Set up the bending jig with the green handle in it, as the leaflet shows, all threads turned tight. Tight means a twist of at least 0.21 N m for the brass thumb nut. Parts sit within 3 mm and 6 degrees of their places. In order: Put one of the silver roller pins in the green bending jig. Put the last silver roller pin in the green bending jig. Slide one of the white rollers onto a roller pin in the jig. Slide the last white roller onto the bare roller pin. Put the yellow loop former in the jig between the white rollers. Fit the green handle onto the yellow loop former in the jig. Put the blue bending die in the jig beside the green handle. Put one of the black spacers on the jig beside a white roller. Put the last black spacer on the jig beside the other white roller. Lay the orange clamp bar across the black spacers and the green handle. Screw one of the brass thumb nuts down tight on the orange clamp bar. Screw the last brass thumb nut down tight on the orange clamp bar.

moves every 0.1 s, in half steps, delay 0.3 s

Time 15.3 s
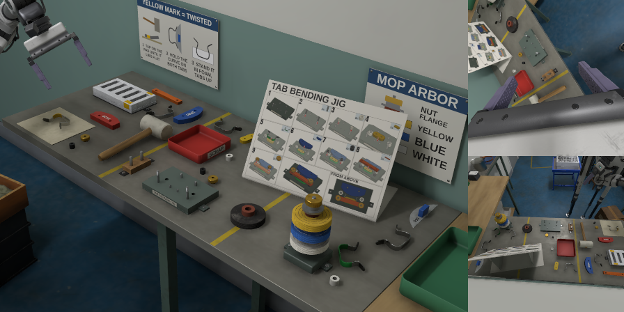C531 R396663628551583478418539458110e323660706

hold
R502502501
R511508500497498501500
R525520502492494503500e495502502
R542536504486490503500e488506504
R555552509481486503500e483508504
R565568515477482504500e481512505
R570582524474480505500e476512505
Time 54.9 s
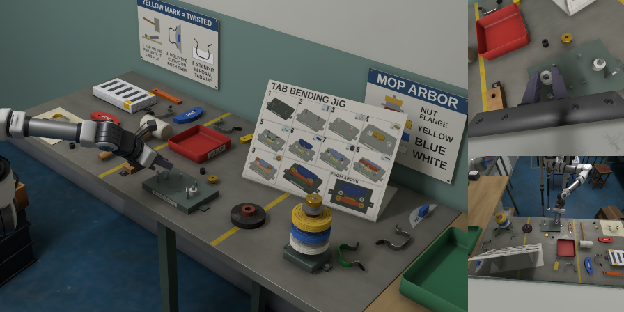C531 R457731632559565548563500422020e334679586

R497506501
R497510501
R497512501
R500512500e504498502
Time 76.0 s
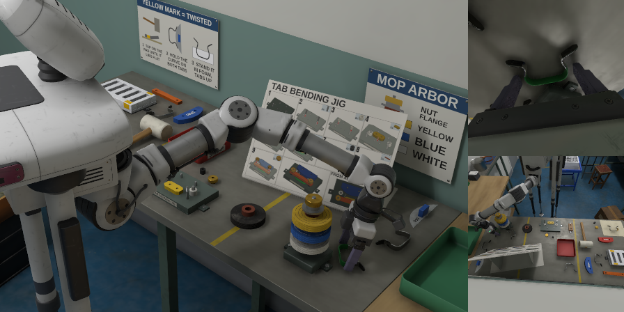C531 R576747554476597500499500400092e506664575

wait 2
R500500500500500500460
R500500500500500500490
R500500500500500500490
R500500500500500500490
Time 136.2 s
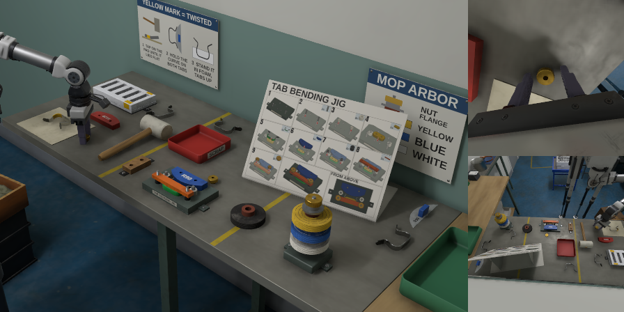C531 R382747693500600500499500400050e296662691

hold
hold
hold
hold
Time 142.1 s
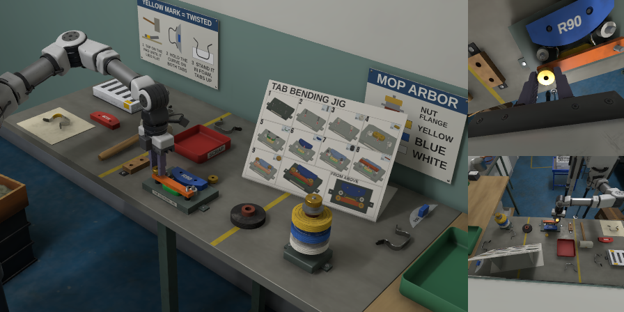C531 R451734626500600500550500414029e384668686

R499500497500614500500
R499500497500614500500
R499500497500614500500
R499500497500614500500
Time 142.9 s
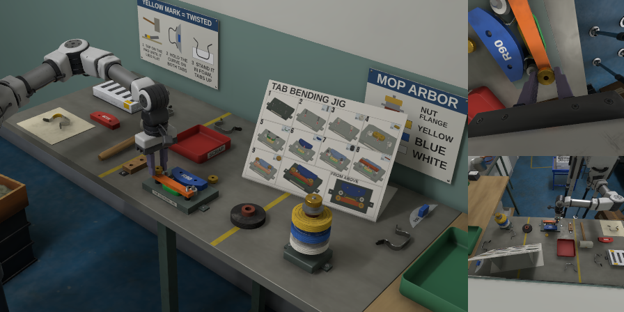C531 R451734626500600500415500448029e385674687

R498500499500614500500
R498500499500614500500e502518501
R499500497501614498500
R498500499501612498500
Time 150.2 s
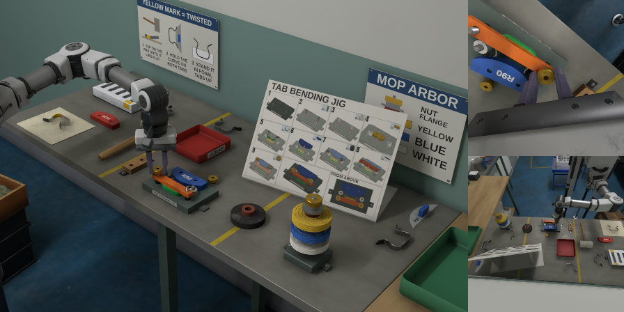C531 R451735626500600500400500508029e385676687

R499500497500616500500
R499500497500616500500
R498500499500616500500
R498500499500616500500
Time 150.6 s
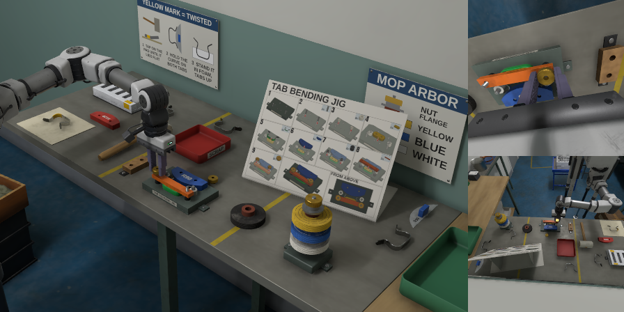C531 R451735626500600500437500577029e385679687

R498500499498614499500
R498500499498600499500
R498500499501580498510
R498500499500552500500
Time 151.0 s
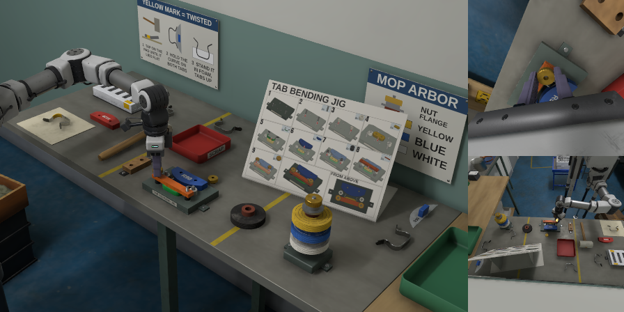C531 R450735626500600500510500599029e385681687

R499500497500528500500
R499500497500506500500
R500500500500490500500
R500500500500464500500
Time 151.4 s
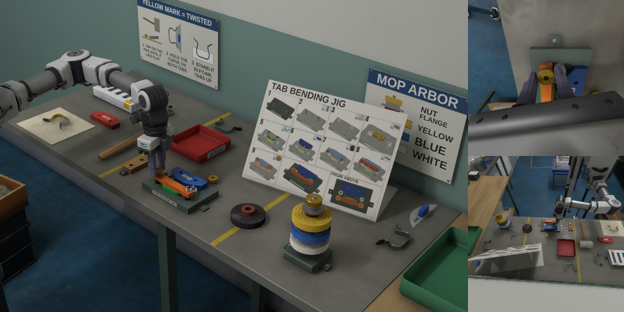C531 R450735626500600500549500587039e385682687

R500500500500440500500
R500500500500414500500e500498500
R500500500498396499500
R500500500498386499500
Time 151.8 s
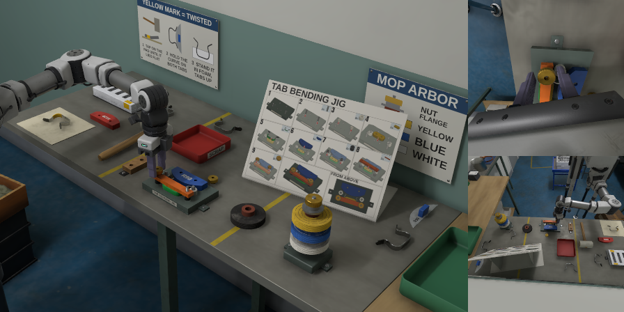C531 R450735626500600500530500596039e385681687

R500500500499384502500
R500500500499384502500
R501500498500384500500e500496500
R500500500500384500500
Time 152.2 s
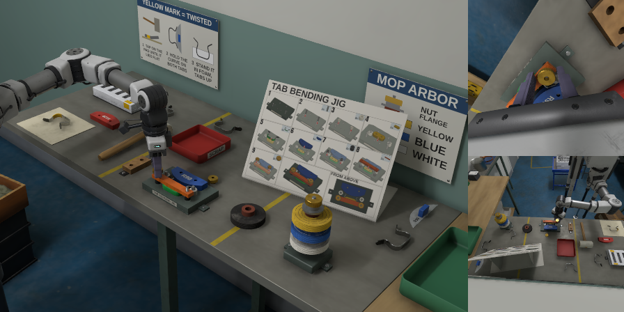C531 R450735626500600500457501590039e384680688

R501500498499384502500
R502500501499384502500
R500500500500386500500
R500500500500386500500
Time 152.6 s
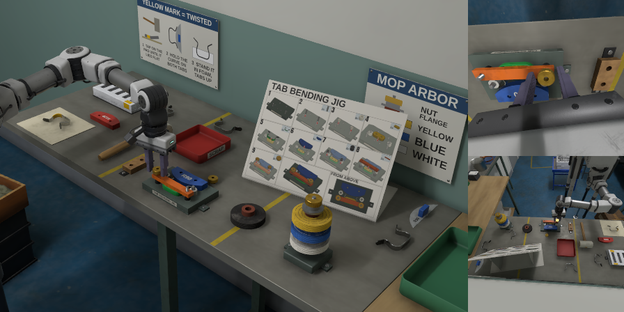C531 R450735626500600500405500532039e385678687

R500500500500384500500
R502500501500384500500
R502500501500384500500
R500500500500384500500
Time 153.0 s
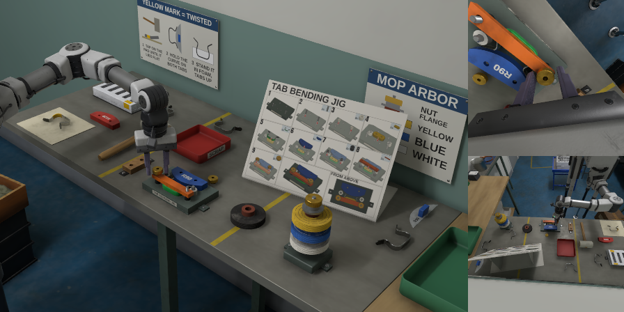C531 R450735626500600500411500455039e385675687

R500500500498384499500e498492499
R500500500498386499500
R499500502499384502500
R499500502499384502500
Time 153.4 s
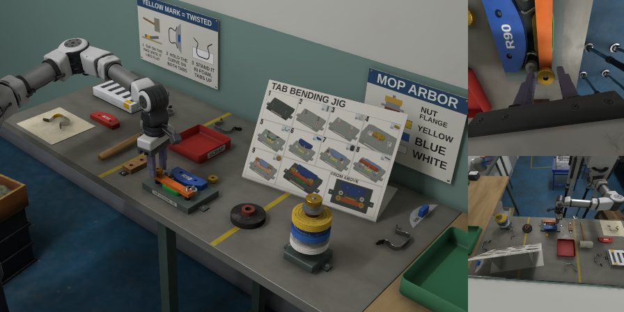C531 R451735626500600500470500405039e384672687

R499500502500384500500
R499500502500386500500
R499500502500384500500
R500500500499384502500
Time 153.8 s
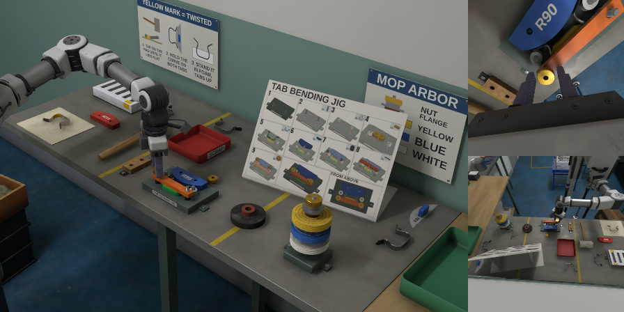C531 R451735626500600499547499412039e384669686

R498500499499384502500e500484496
R500498500500384500500
R500500500500388500486
R500500500500402500500
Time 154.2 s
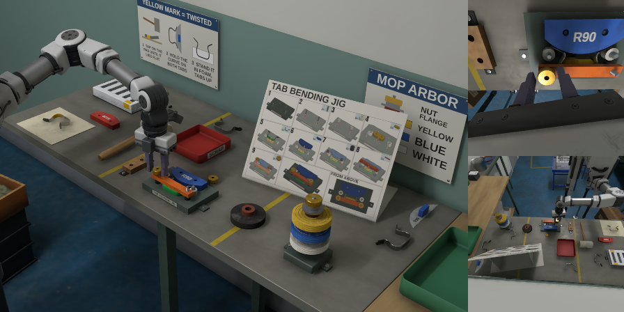C531 R450735626500600499596500472039e383665685

R498500499499420502500
R498500499500452500500
R500500500
hold
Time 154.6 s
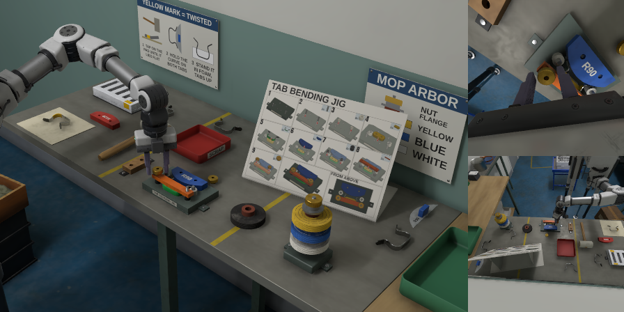C531 R450735626500600500592500539032e383661684

hold
R498500499499502502494
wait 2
R498500499500528500500
R498500499500558500500
R498500499500588500500
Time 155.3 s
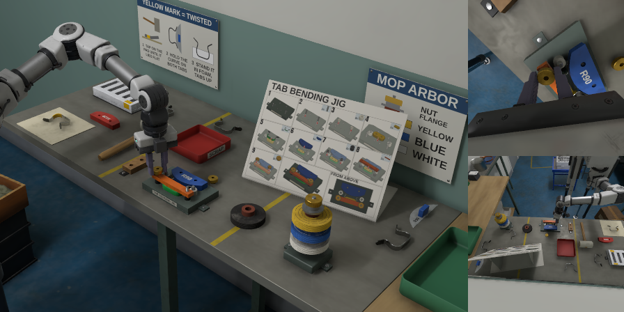C531 R451735626501600500589500546029e383660684

R498500499500606500500
R498500499500616500500
R498500499500618500500e504530506
R498500499500618500500
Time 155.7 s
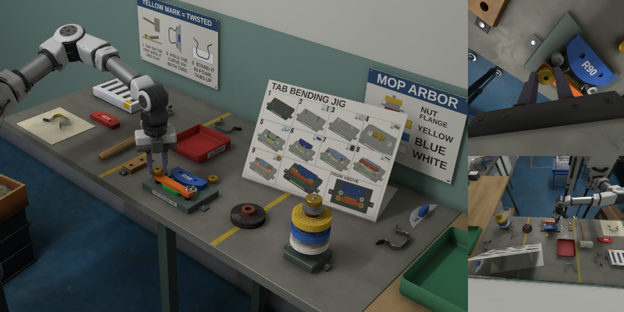C531 R451735626500600500600500506029e383663685

R499500497501618498500
R499500497501618498500
R499500497500618500500
R499500497500618500500
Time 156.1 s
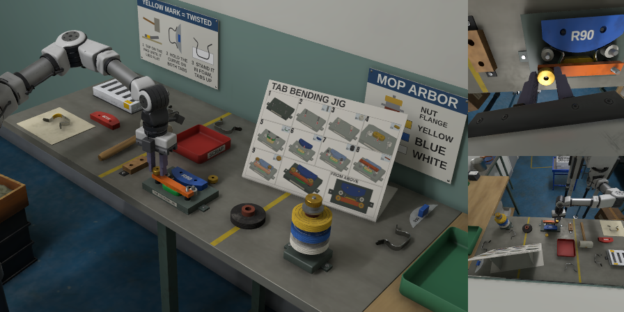C531 R451735626500600499574500433029e384668686

R499500497500618500500
R499500497500618500500
R498500499500618500500
R498500499500618500500
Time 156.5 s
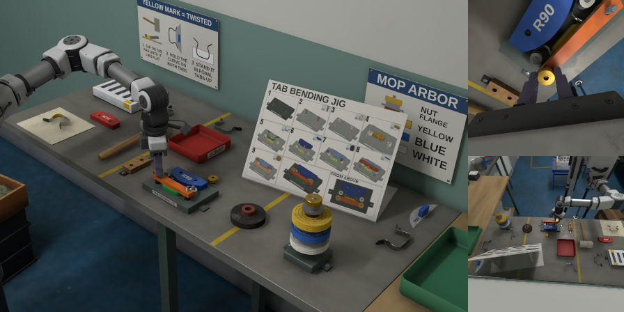C531 R451735626500600500504500400029e384671687

R498500499500618500500
R499500497501618498500
R499500497501618498500e501522503
R498500499501618498500
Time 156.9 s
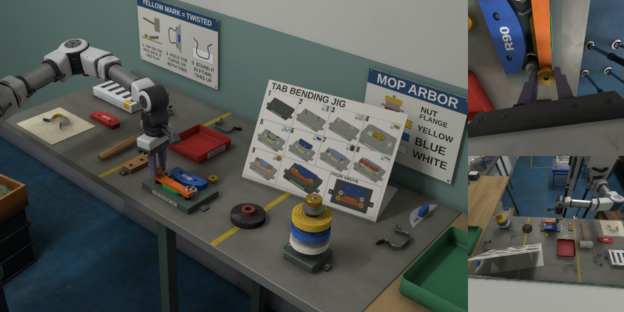C531 R451735626500600500432500427029e384674687

R498500499500618500500
R498500499500618500500
R498500499500616500500
R498500499500616500500
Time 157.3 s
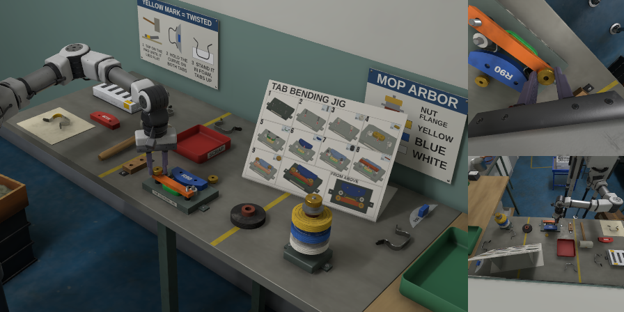C531 R451735626500600500400500498029e385678687

R498500499501616498500
R498500499501618498500
R498500499500618500500
R498500499500616500500
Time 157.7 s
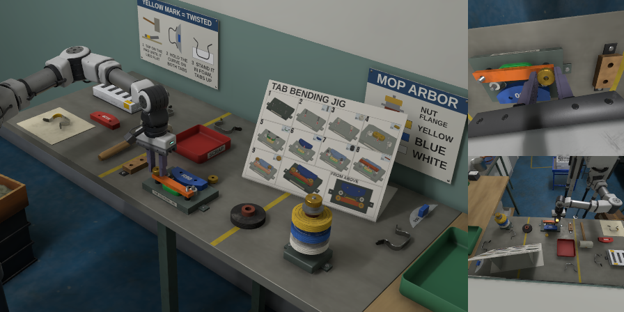C531 R450735626500600500429500570029e385680687

R498500499500614500500
R498500499500600500500
R498500499500582500510
R498500499500554500509
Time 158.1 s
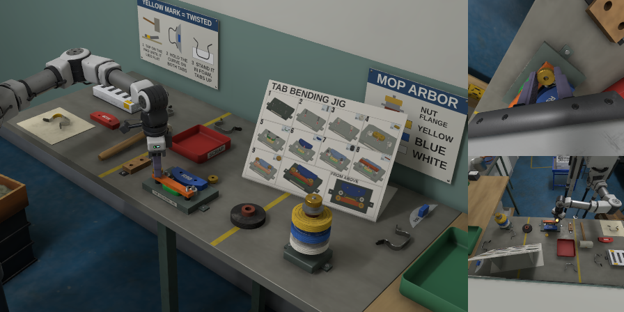C531 R450735626501600500500500600029e384681688

R498500499500530500500
R498500499500506500500
R498500499500490500500
R500500500500464500500e503502497
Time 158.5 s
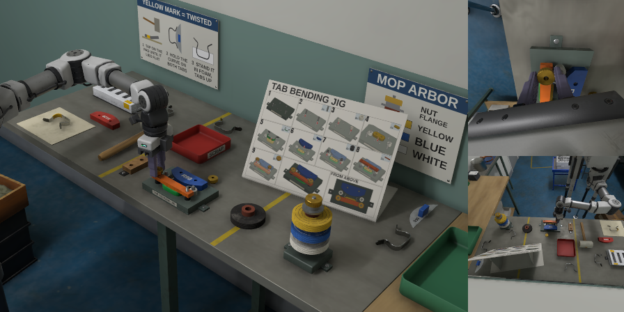C531 R450735626500600499547500588029e384682688

R500500500500440500500
R501500498500414500500
R500500500500396500500
R501500498499386502500
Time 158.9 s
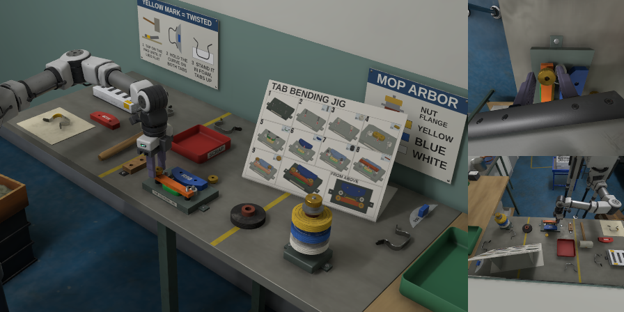C531 R450735626500600500535500594038e384682688

R500500500499384502500e500496500
R500500500499384502500
R500500500500384500500
R502500501500384500500
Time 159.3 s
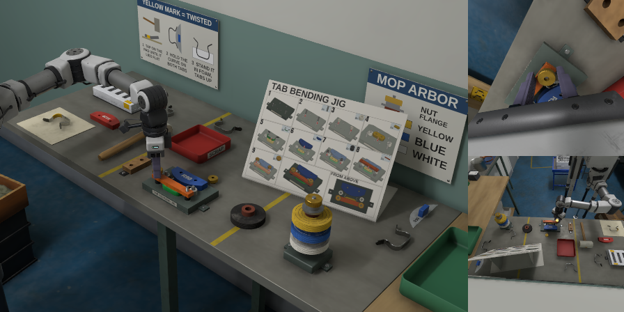C531 R450735626500600500465500594038e385680687

R502500501500386500500
R500500500500386500500
R501500498500384500500e500494500
R500500500500384500500
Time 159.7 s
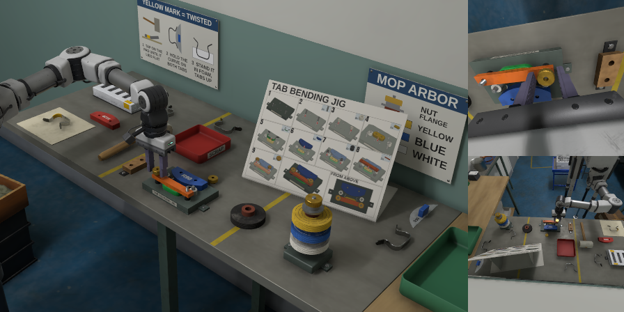C531 R450735626500600500409500541038e385678687

R502500501497384501500
R500500500497384501500
R500500500500384500500
R500500500502384501500
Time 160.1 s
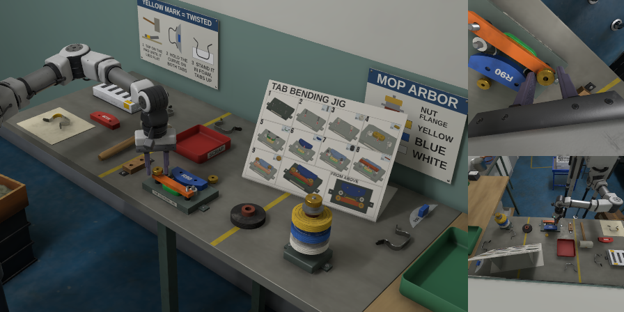C531 R450735626500600500407500464038e384676687

R500500500500386500500
R502500501500386500500
R499500502500384500500
R499500502500384500500e498490499
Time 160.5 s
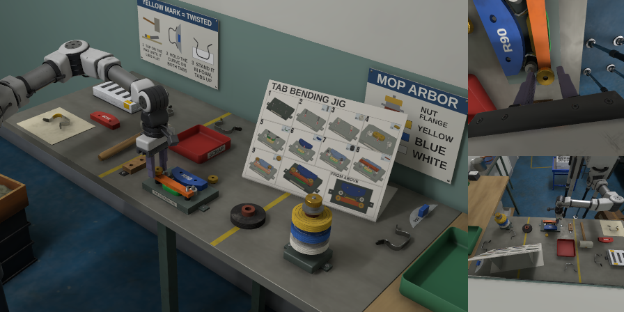C531 R451735626500600500461500408038e384673687

R499500502498384499500
R500500500497384501500
R500500500499384502500
R500500500499384502500
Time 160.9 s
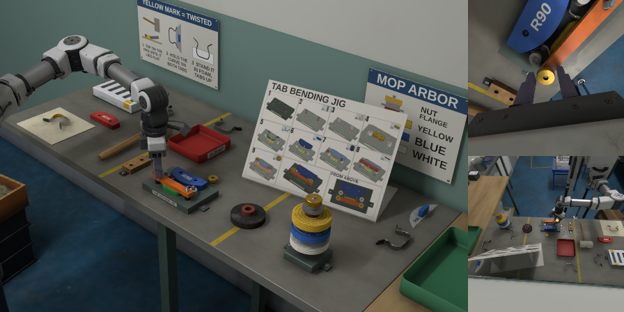C531 R450735626500600500538500408038e384670687

R499500502500384500500
R497500501500384500500
R498498499500388500486
R500500500499402502500
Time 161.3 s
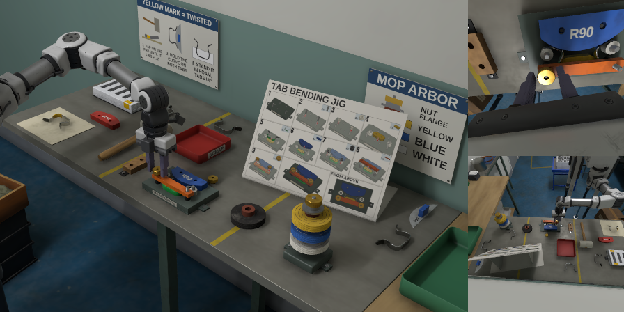C531 R451735626500600499593500463038e383666686

R500500500499422502500
R498500499499454502500
R498500499500480500500
hold
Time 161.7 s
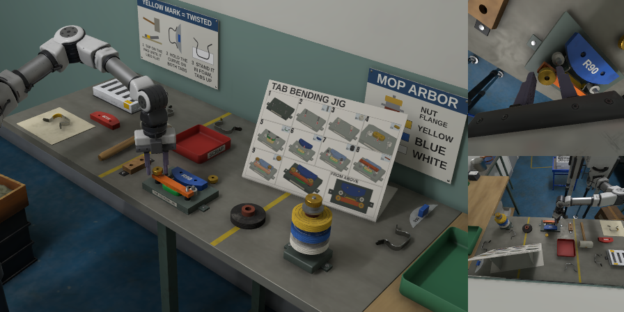C531 R451735626501600499594500534029e383662685

hold
hold
hold
R498500499502530501500
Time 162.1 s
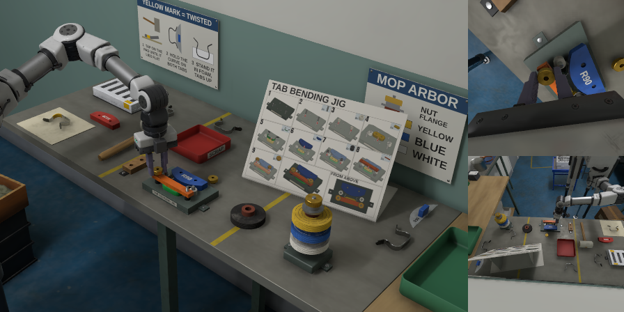C531 R451735626501600499588500547029e383661684

R498500499502560501500e502520505
R498500499500590500500
R498500499500606500500
R498500499500616500500
R498500499500620500500
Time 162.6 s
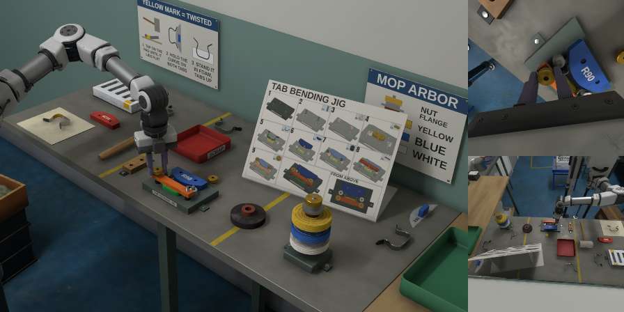C531 R451735626500600500597500524029e383664685

R499500497500620500500
R499500497500620500500
R499500497500618500500
R496500498500618500500
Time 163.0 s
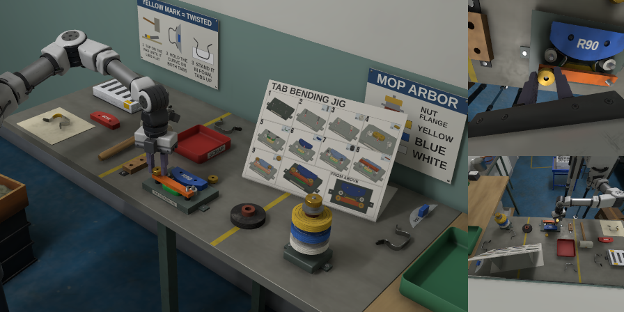C531 R451735626500600500586500449029e384668686

R496500498500618500500
R496500498500620500500
R496500498500620500500
R496500498500620500500
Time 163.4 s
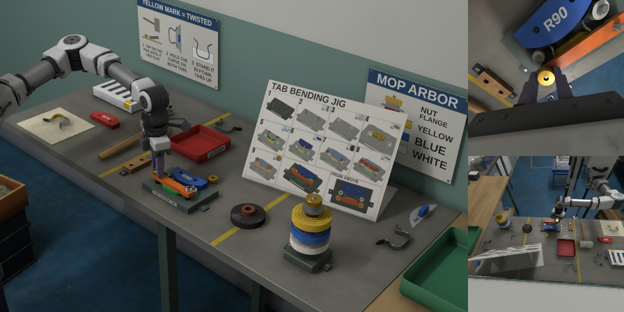C531 R451735626500600500524500403029e384671686

R496500498500618500500e501522503
R496500498500618500500
R496500498500618500500
R496500498500620500500
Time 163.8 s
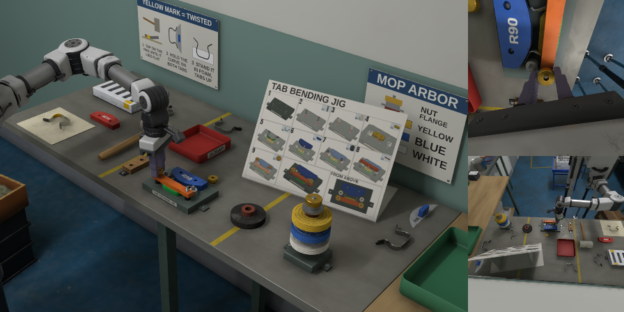C531 R451735626500600500447500415029e384674687

R496500498500620500500
R496500498501618498500
R497500501501618498500
R497500501501620498500
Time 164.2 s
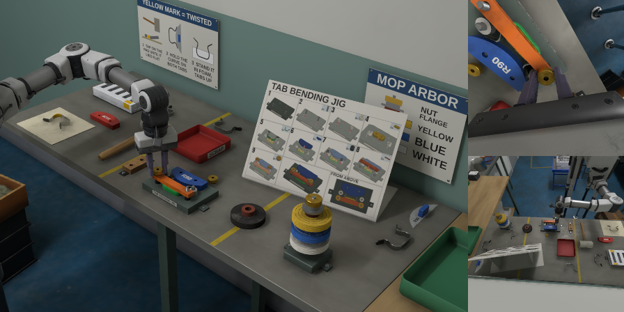C531 R451735626500600499402500478029e385677687

R497500501500620500500
R498500499500618500500
R498500499501618498500
R498500499501618498500
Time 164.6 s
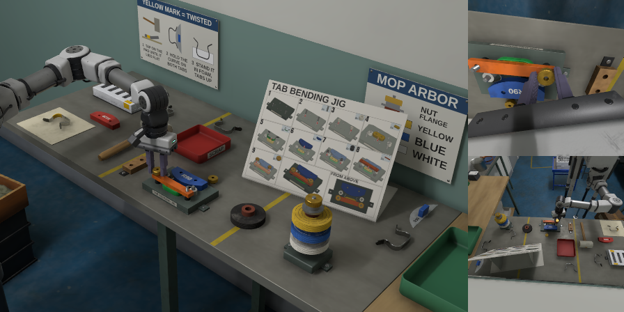C531 R450735626500600499416500555029e384679687

R498500499501618498500e499514502
R498500499500616500500
R498500499500602500500
R498500499500584500510
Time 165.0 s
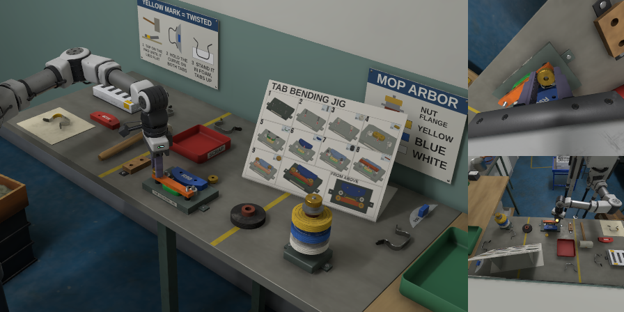C531 R450735626500600500480500598029e384681688

R498500499500556500500
R498500499500530500500
R500500500500508500500
R502500501500490500500
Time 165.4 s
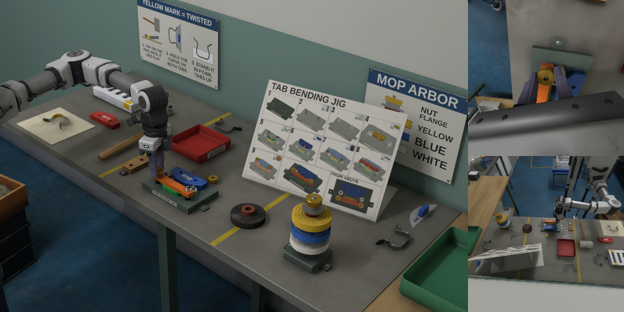C531 R450735626500600499543500590030e384682688

R500500500500466500500
R500500500500440500500
R500500500500416500500
R500500500500400500500e500498500
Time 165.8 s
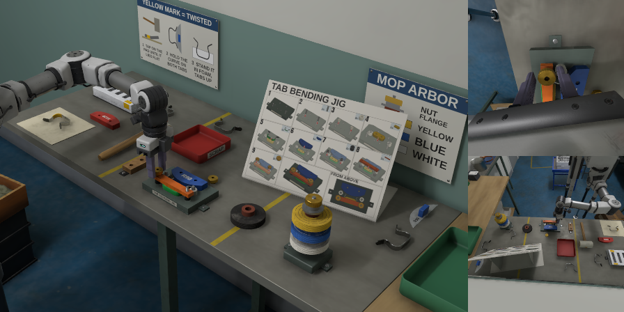C531 R450735626500600499545500589039e384682688

R501500498499392502500
R501500498499390502500
R500500500500390500500
R498500499500392500500
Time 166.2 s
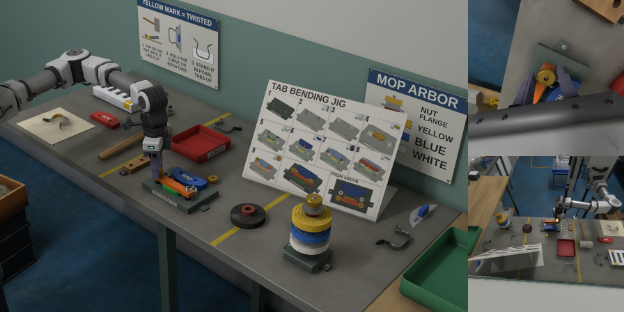C531 R450735626501600500487500599039e385681688

R500500500500392500500
R502500501499390502500
R502500501500390500500e500498500
R501500498500390500500
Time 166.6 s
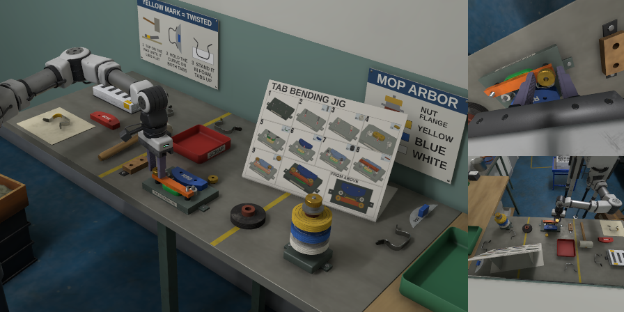C531 R450735626500600500423500564039e384679687

R499500497498390499500
R500500500498390499500
R499500502500390500500
R502500501499390502500
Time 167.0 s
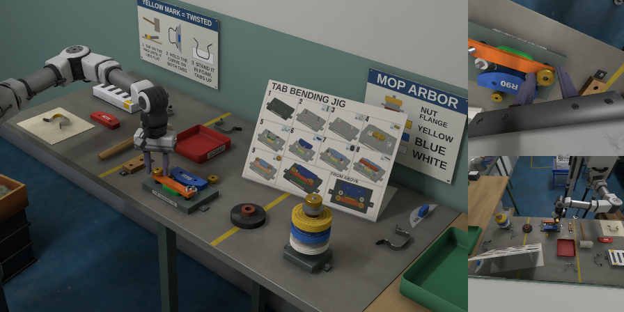C531 R450735626500600500400500494039e385678687

R502500501499390502500
R500500500500392500500
R500500500500392500500
R500500500500394500484
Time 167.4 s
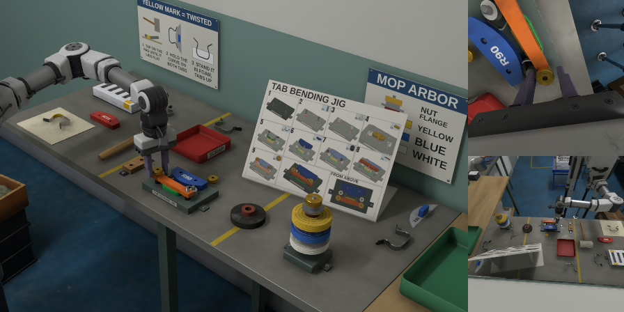C531 R451735626500600499432500427039e384675687

R501500503500404500500
R499500502500422500500
R500500500500452500500
hold
